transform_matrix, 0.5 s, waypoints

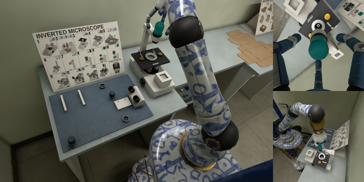R 598 -77 332, 3 0 -100, 97 22 3, 89, tips 0 -52 147, 46 27 147, -45 26 147. Base. Camera 11 409 754, 50 -37 -78, -44 -89 14
matrix: -0.222 0.975 0.029 0.598 0.975 0.222 -0.001 -0.077 -0.007 0.028 -1.000 0.332; gripper: 0.089; thumb: 0.000 -0.052 0.147; index: 0.046 0.027 0.147; middle: -0.045 0.026 0.147
base: 0.000 0.000 0.000

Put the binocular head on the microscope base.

matrix: -0.050 0.998 0.027 0.566 0.999 0.050 -0.008 -0.046 -0.009 0.027 -1.000 0.393; gripper: 0.090; thumb: 0.000 -0.052 0.146; middle: -0.046 0.026 0.147
